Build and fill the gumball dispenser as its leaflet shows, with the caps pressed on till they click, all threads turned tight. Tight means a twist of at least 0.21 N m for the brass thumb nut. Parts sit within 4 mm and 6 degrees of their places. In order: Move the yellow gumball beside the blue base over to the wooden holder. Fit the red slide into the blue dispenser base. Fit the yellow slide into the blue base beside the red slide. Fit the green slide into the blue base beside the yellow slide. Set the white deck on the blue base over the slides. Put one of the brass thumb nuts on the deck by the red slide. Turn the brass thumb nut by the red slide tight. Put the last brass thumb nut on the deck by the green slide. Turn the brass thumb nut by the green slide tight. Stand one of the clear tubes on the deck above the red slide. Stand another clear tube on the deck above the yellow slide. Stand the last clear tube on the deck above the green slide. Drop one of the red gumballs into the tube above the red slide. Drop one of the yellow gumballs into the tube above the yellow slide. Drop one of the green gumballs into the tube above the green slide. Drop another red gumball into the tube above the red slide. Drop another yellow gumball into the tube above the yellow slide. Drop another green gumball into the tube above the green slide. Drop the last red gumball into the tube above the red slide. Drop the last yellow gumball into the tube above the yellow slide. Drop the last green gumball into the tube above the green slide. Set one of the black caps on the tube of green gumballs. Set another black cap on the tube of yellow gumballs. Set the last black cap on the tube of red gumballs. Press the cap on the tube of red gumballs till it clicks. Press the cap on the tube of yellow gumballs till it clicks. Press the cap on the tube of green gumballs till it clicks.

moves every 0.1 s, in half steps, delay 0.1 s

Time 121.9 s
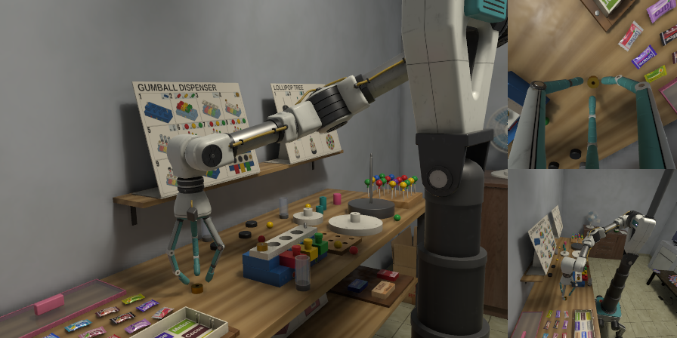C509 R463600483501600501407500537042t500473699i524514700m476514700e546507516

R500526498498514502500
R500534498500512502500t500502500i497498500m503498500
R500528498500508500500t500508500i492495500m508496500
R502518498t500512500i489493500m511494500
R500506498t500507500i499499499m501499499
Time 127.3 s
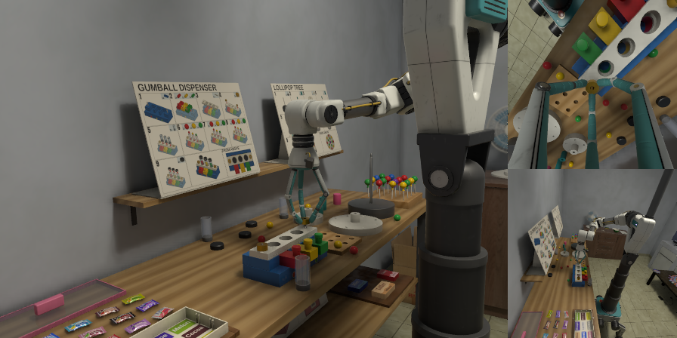C509 R532583537500600500408500539022t500482698i515508699m485508698e615500573

R500498496500366500500t500508498m512493496
R500498494500362500500t500511497i486492495m514492495
R502498496500362500500t500512496i484491494m516491494e493460512
R502498496500362500500t500513496i483490493m517491493
R502496496500360500500
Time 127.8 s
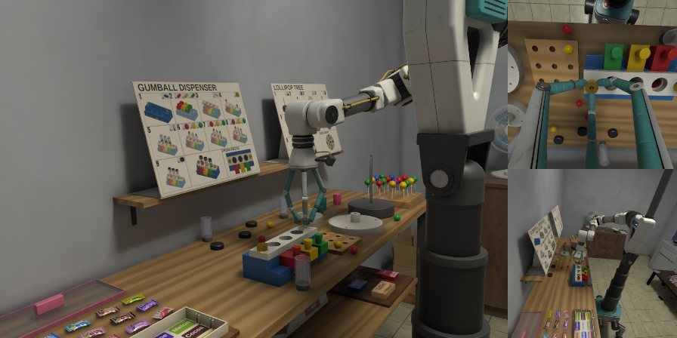C509 R532584537500600500414500449022t500481699i515507699m485507699e613493576

R502496496500360500500
R502496498500360500500
R502498498500362500500e492462508
R500498500500362500500
R500498500500362500500
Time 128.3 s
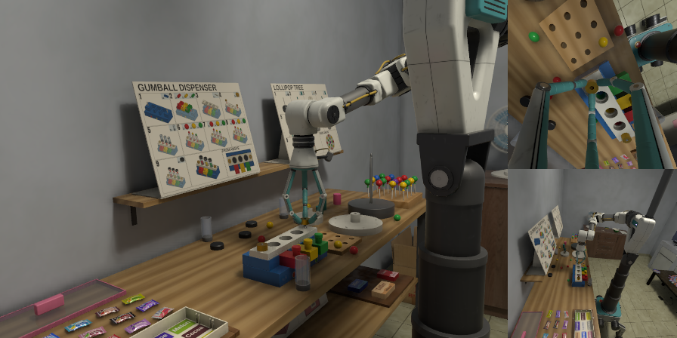C509 R532584537500600500497500400022t500481699i515507699m485507699e610486577

R498498500500360500500
R498498498500360500500
R498496498500360500500
R498496498500362500500e484462503
R498496498500362500500
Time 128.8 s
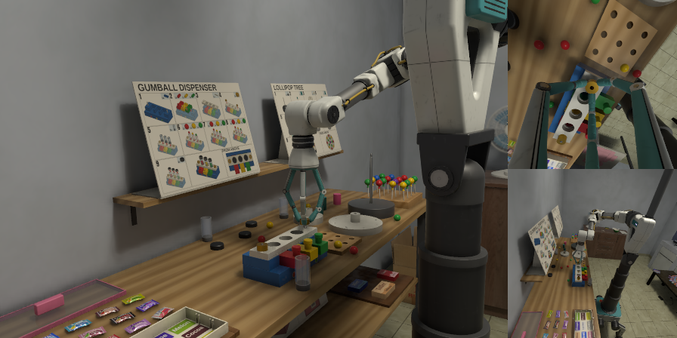C509 R532584537500600500583500444022t500482699i515507699m485507699e607479578

R498498496500362500500
R498498496500368500500
R498496496500406502500t500512496i484489493m516489493
R498496496500448502500
hold
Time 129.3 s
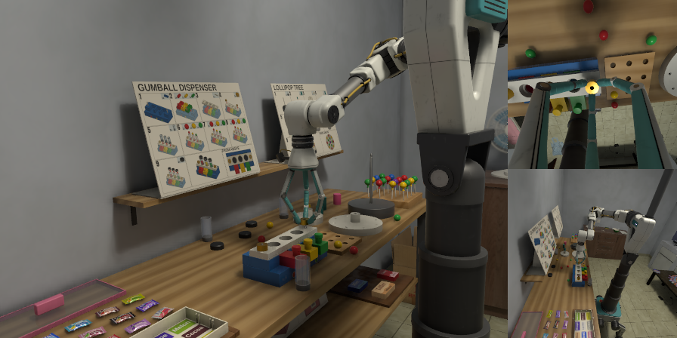C509 R532584537501600500593500537022t500482699i515508699m485508699e603472578

hold
hold
hold
hold
R500502496t500512496i483488493m518488492
R500506496m519488492
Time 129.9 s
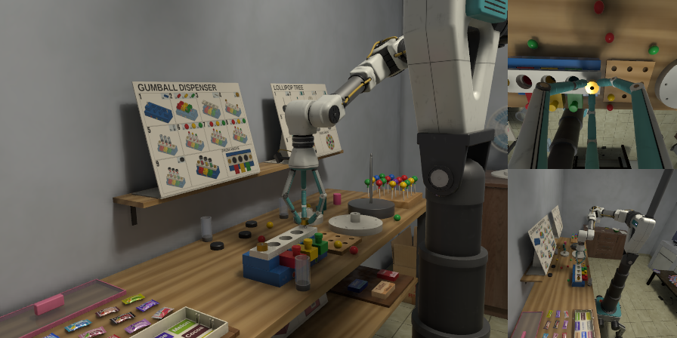C509 R532584537500600500591500541022t500482698i515508699m485507699e603472578

R500508496
R500510496500508500500t500513496i482488493
R500506496500546500500
R500504496500588500500e510520499
R498498496500622500500
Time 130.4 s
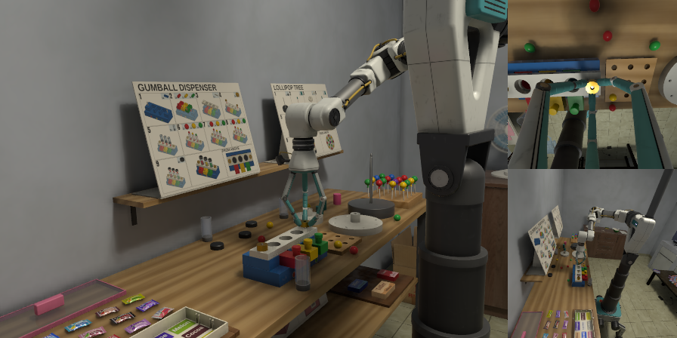C509 R532585537500600500595500530022t500482698i516507699m485508698e603473578

R498498496500636500500
R498498498500638500500
R498500498500640500500i480490492m517486492
R500498498500640500500
R500500498500640500500
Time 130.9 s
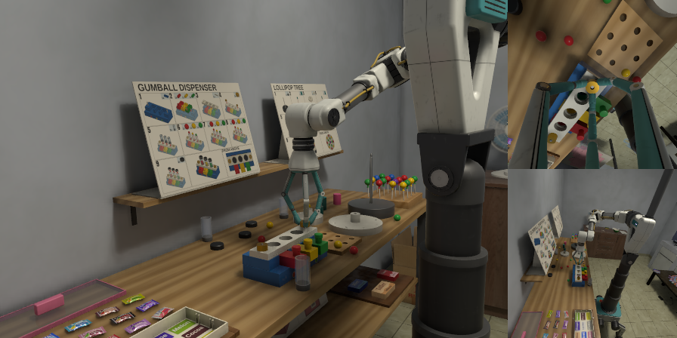C509 R532586537500600500579500439022t500482698i516507699m486508698e607480578

R500500498500638498500e520532497
R500498498500638498500t500510497i484492494m514489494
R500498498500640498500t500509498i486493495m512490495
R500498498502640500500t500508498i487494495m511491495
R500500498502640500500e520534493
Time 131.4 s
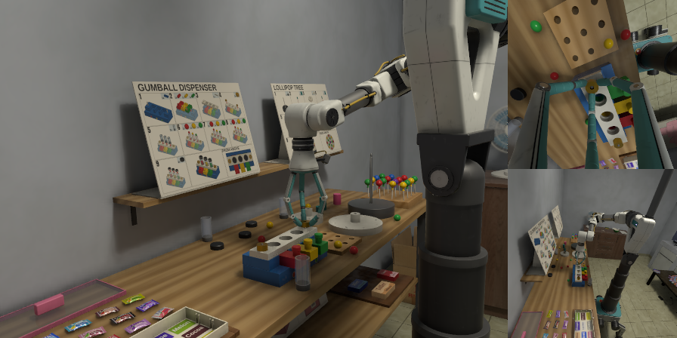C509 R532586537500600499491499400022t500481699i516507699m485507698e610487577

R502500498502638500500
R500500498500638500500
R502498498500638500500e517532491
R502498498500640500500t500509497i487493495m513490494
R502498498500640500500i488493496m512491495
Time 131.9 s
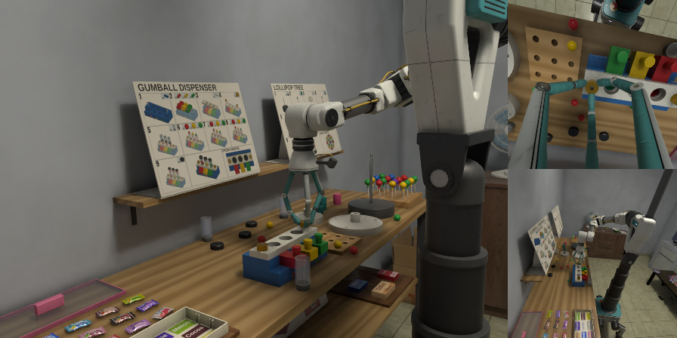C509 R532586537500600500411500454022t500481699i515507699m484507698e613495575

R500500496500640500500t500510497i486491495m515490494
R502498496500638500500t500511497i484490494m517488493e515534487
R502498496500638500500t500513496i482489493m519487492
R500498496500638500500
R500498496500640500500
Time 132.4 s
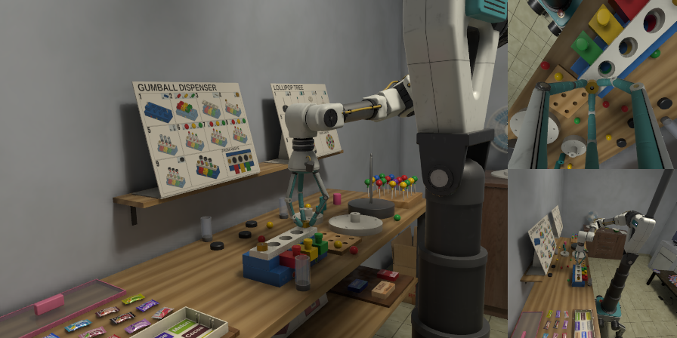C509 R532586537500600500414500550022t500482698i515507699m485507698e616502572

R500498494500640500500m518487492e511538483
R500498494500638500500
R500498494502638500500t500509497i486492495m514490494
R500498494500638500500t500503499i495497498m505497498
R500500494500630500500t500499500i501500500m499500500e509536477
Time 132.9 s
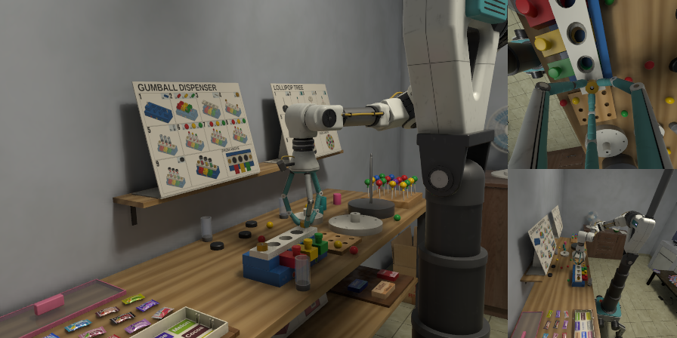C509 R532586537500600500496500600022t500482698i516507699m485507698e618511568

R500500496500590500500i501501500m499500500
R498498496502544500500t500498500i501501500m498500500
R498498496502508500500t500497500i501501500m498500500
R498498496502486500500
R500498496500446500500t500499500
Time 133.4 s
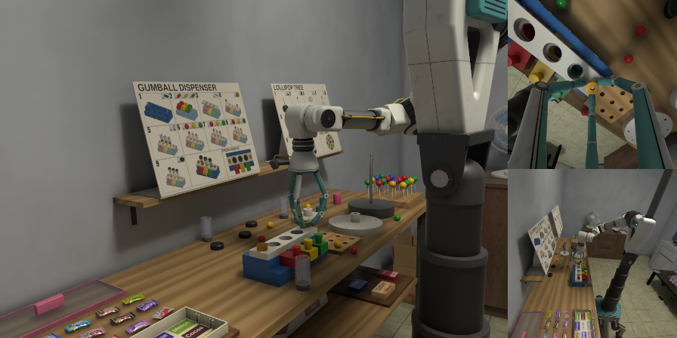C509 R532586537500600500543500590028t500479698i518509699m482509699e618515565

R500496498500406500500i501502500m499501500
R500496498500374500500e499458524
R500498498500362500500i501502500m499502500
R500498498500360500500t500499501
R500498498500360500500m499502501
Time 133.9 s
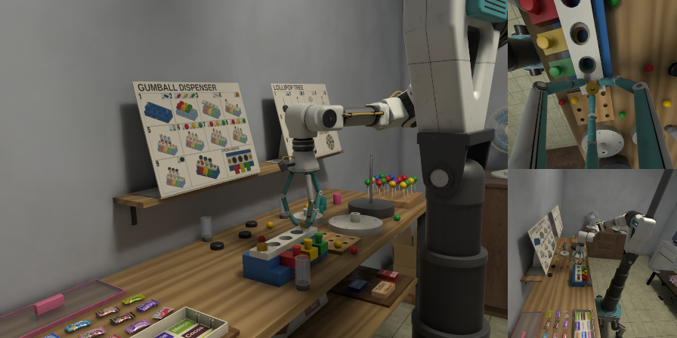C509 R532586537500600501471499596031t500478698i520511699m481510699e617510568

R500498498500358500500t500498501e495456522
R502498498500358500500i501501500
R500498498500358500500
R500498496500360498500
R500498496500360498500e491458517
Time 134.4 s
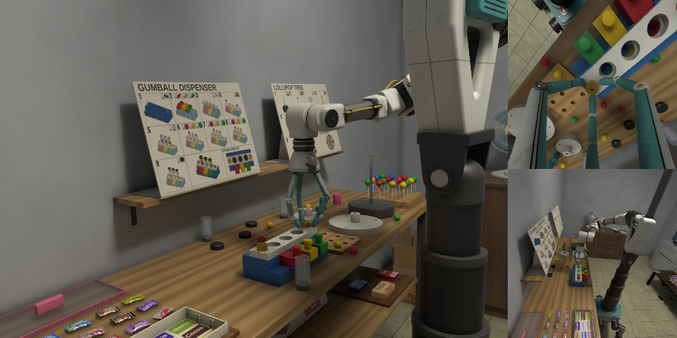C509 R532586537500600500401499516035t500476700i521512699m480512700e615500573

R500496498500358500500
R500496498500358500500
R500498498500358500500
R500498498500358500500
R500498498500358500500e487460511
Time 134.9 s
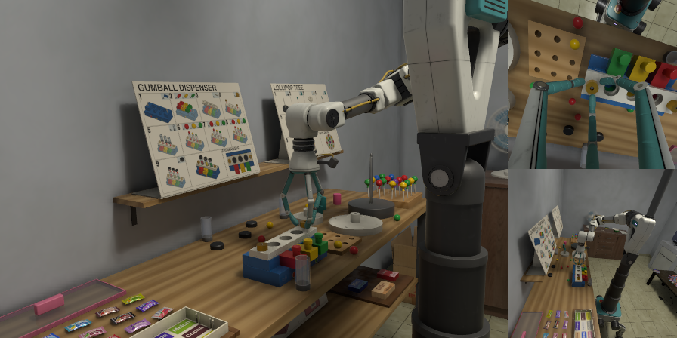C509 R532586537500600500428500431035t500476700i521512699m480512700e613494575

R500498496500358500500
R500496496500360500500
R500498496500360500500
R500496498500360500500
R500498498500358500500e486460507
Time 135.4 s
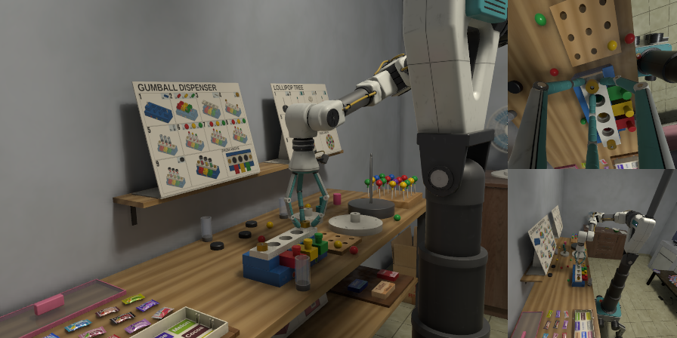C509 R532586537500600499531499405035t500476700i521512699m480512700e609485577

R500498498500358500500
R500498498502358500500
R500498496500358500500
R500496496500358500500
R500496498500358500500e486462503
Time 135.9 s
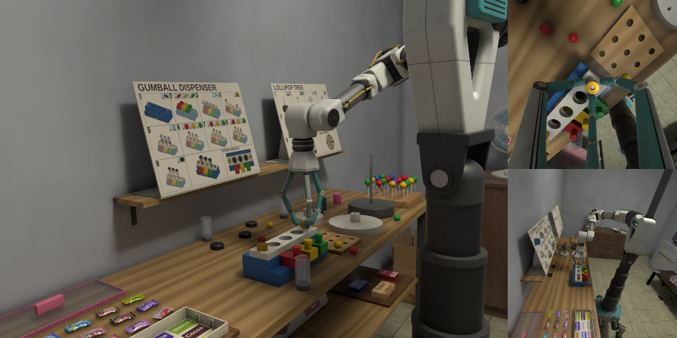C509 R532586537500600500595500467035t500476700i521512699m480512700e606479578

R500498498500360500500
R500498498500368500500t500503500i498499500m503498500
R500498496500408500500t500505500i493496500m505497500
R500498498500454500500t500505500i491495500
R502498496500488500500t500505500i496498500m505497500
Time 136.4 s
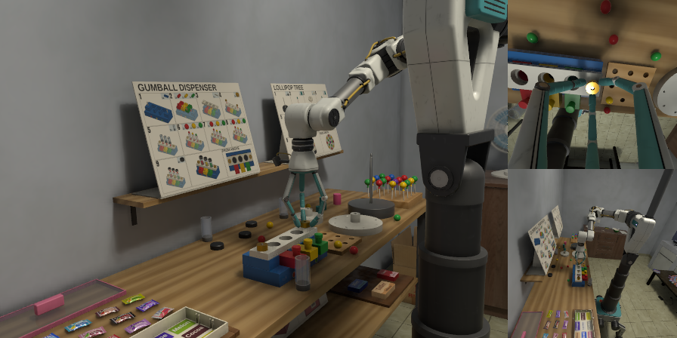C509 R532586537500600500585500552027t500480700i517510699m483510700e602472578

Rt500505500i501501500m501500500
Rt500503499i495497498m505498498
Rt500508496i486492495m512493495
Rt500511496i481489494m516491494
R500498498i482491494
R500498498500526500500t500511497i483492494m515493495
R500498498500568500500
